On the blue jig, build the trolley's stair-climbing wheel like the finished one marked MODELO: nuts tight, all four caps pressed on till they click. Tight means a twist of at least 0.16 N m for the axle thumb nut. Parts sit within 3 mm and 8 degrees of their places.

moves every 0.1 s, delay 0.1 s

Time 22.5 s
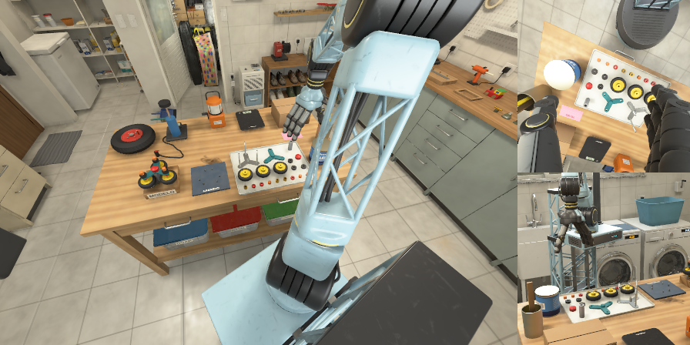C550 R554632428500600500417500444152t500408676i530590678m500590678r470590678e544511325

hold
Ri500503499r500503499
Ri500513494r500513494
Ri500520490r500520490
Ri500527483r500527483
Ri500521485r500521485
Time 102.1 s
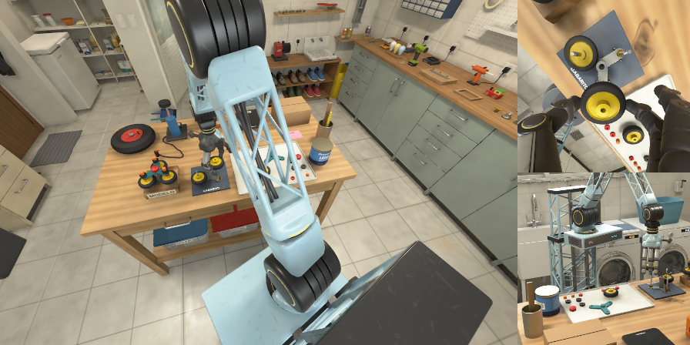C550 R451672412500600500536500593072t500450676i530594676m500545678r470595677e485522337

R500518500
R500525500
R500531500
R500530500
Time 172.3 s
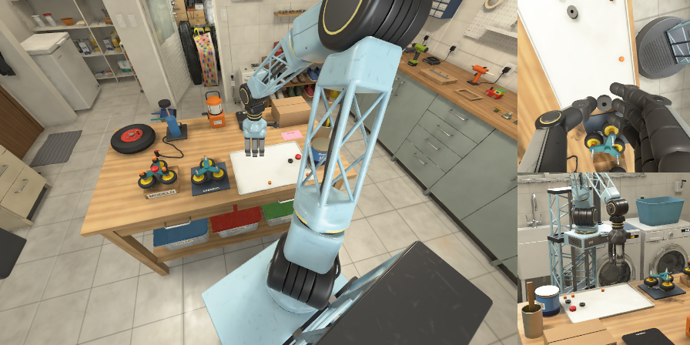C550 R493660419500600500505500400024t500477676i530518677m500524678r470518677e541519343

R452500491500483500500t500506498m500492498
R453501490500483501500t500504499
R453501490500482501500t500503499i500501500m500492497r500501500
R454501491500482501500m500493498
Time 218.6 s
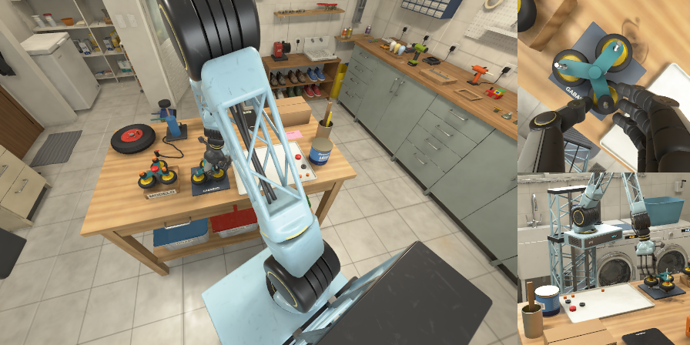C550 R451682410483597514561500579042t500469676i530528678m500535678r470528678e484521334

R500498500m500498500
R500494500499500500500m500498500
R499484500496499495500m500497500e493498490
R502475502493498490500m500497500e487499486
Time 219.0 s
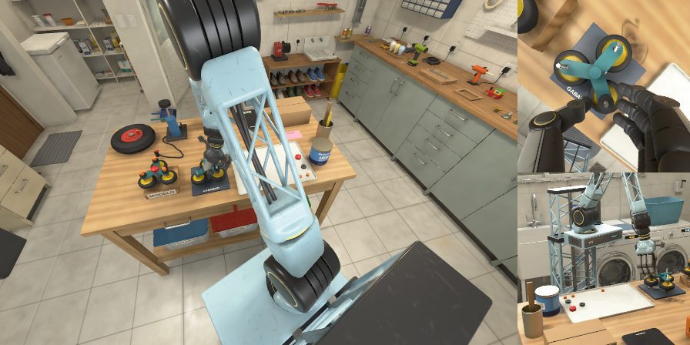C550 R451678410485598511561500579041t500468676i530529678m500532678r470529678e483521332

R517475505492493488500m500497500
R535481509493486489500
R549490512496481493500
R553499512498478496500
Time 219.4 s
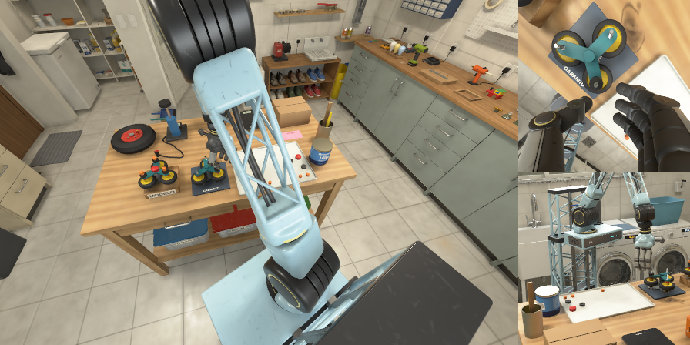C550 R464670413498600502546500589038t500468676i530529678m500529678r470529678e485520332

R555504511499477498500
R555505512499478499500
R555506511500478499500
R555507511500478499500
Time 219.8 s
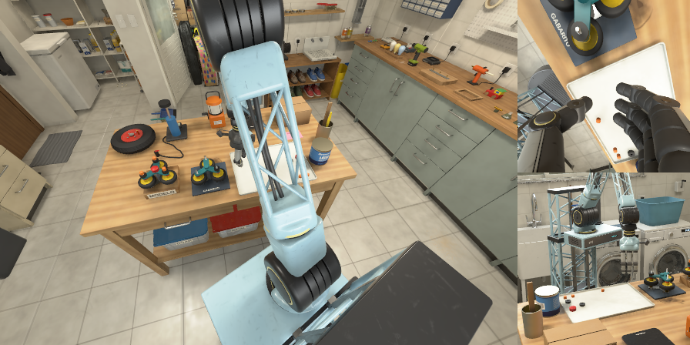C550 R488672418500600500513500599038t500468676i530529678m500529678r470529678e496519338

R554507511500478500500
R554506512500478500500
R555506511500478500500
R554506511500478500500
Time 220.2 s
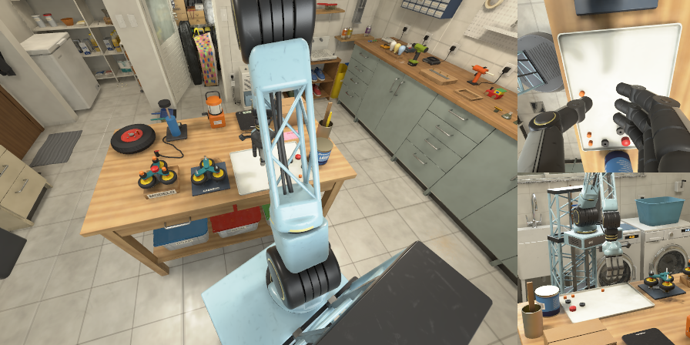C550 R512675423500600500479500598038t500468676i530529678m500529678r470529678e509520345

R554507511500478499500
R554507511501478499500
R553507511501479500500
R553507511500479500500
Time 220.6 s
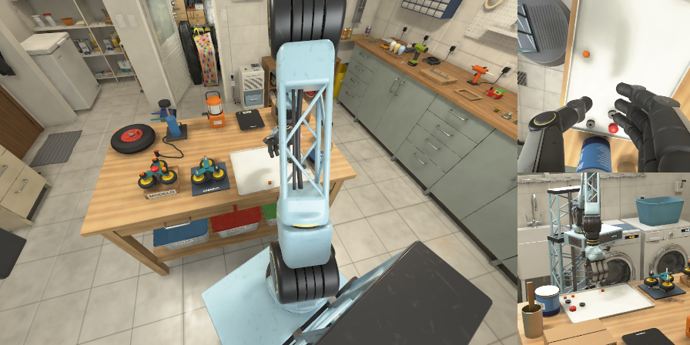C550 R535678427500600500449500586038t500468676i530529678m500529678r470529678e523523351

R550509510500480500500
R547511510501481500500
R544514509501482499500
R539516508500484499500
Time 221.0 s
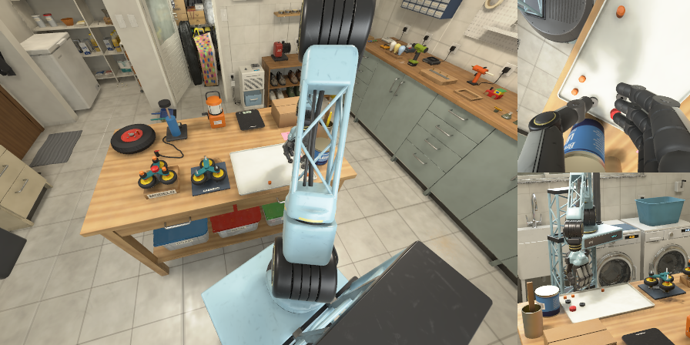C550 R558684432500600500424500565038t500468676i530529678m500529678r470529678e537527357

R526520505500489500500
R514519503501495500500
R505512501
hold
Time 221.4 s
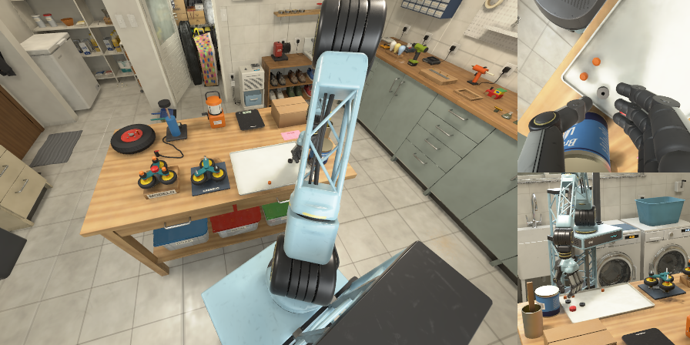C550 R564691433500600500419500559038t500468676i530529678m500529678r470529678e543532362

R500500499500500500500
hold
hold
hold
hold
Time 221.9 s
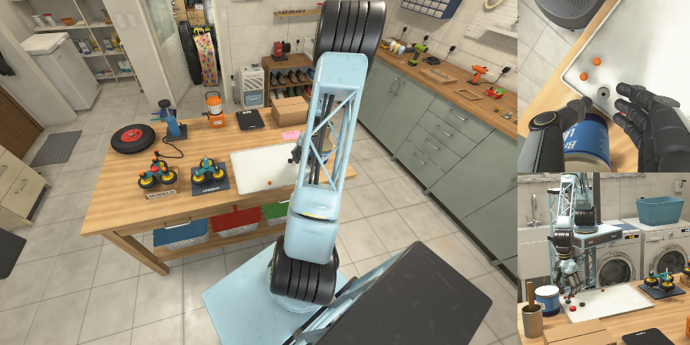C550 R564691433500600500419500559038t500468676i530529678m500529678r470529678e544532362

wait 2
R500508500
R500516500
R500520500
R500518500
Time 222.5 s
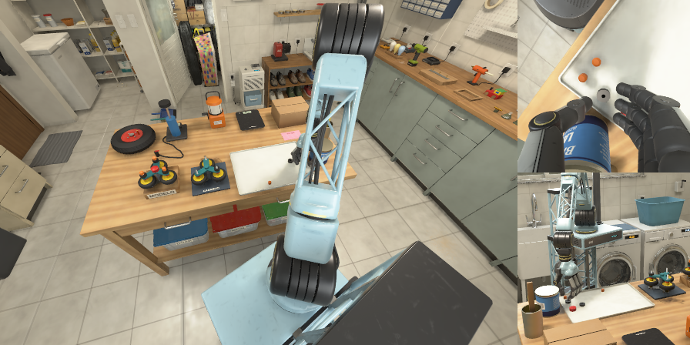C550 R564695433500600500419500559038t500468676i530529678m500529678r470529678e544535365

R500514500
R500511500
R500506500
hold
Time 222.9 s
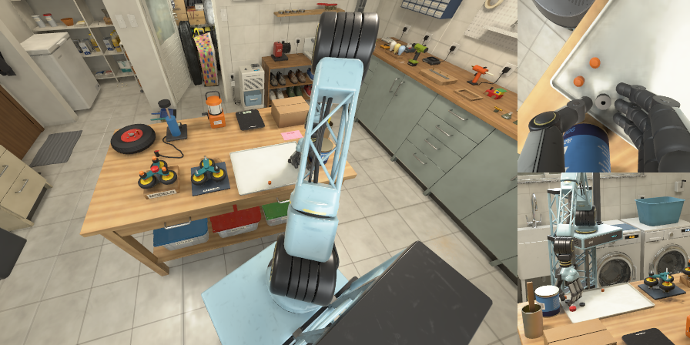C550 R564701433500600500419500559038t500468676i530529678m500529678r470529678e545538368

R500500500
hold
Rt500502500i500499500m500499500r500498500
Rt500505500i500496500m500496500r500495500
Rm500496500r500495500
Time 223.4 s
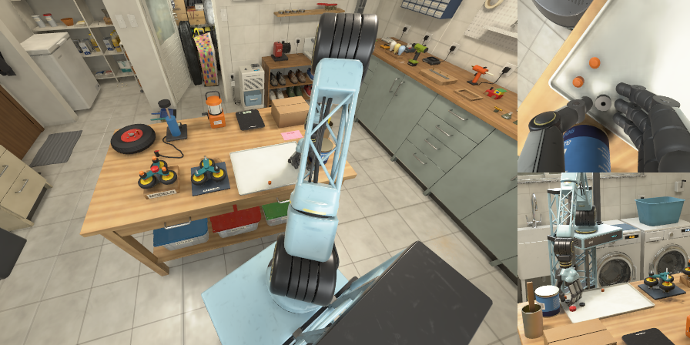C550 R564701433500600500419500559035t500470676i530528678m500528678r470527678e545538368

Rt500505500i500496500m500496500r500495500
Rt500505500i500496500m500496500r500495500
Rt500505500i500496500m500496500r500496500
Rt500501500i500499500m500501500r500499500
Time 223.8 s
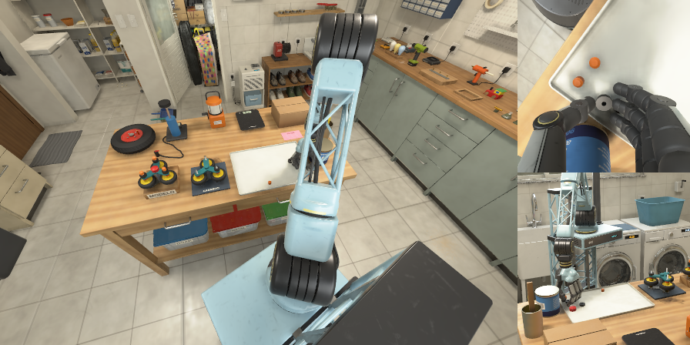C550 R564701433500600500419500559027t500474676i530523678m500525678r470521678e545538368

Rt500507498i500498500m500496499r500497499
Rt500513495i500495498m500492498r500494498
Rt500516494i500493498m500490497r500493497
Rt500512495i500495498
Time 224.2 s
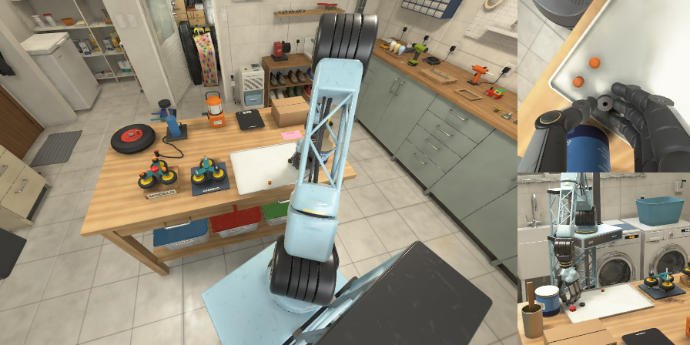C550 R564701433500600500419500559024t500479674i530518676m500526678r470516676e545538368

R500497500t500510496i500497499m500487496r500497499
R500494500t500507498i500499500
R500487499
R500479499t500506499r500501501
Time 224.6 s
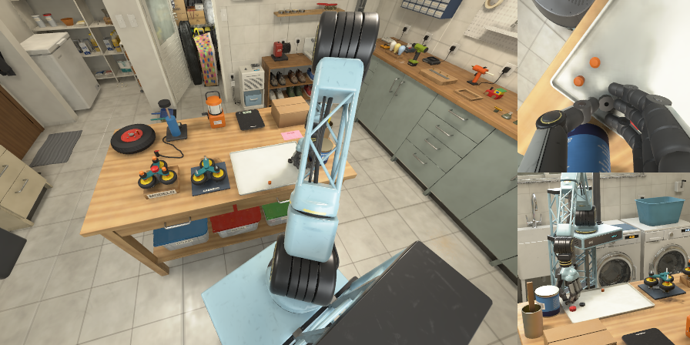C550 R564698433500600500419500559024t500480674i530516676m500527679r470514675e545536366

R498467500500498500500i500501500
R494456500500496500500t500506499m500488497
R489451499500493500500t500505499i500501501m500490498e486476472
R482451499499489500500i500501501m500491498r500501501e485477472
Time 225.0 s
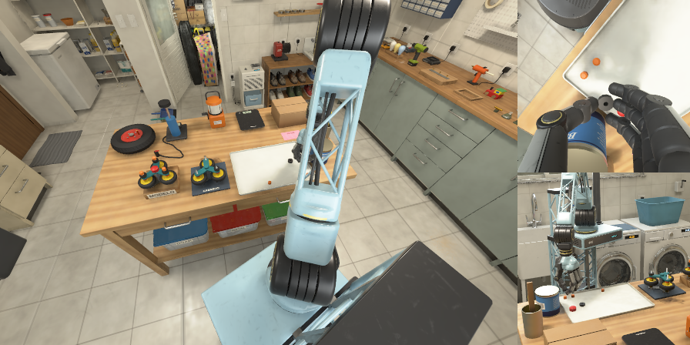C550 R562681433500600501416499554024t500479676i530517676m500526679r470515676e541527356

R473455499499484499500t500504499i500501501
R466461499500480499500t500503499i500502501m500492498r500502501
R459470498500475500500t500502499m500493498
R453478498499471501500t500501499r500502500
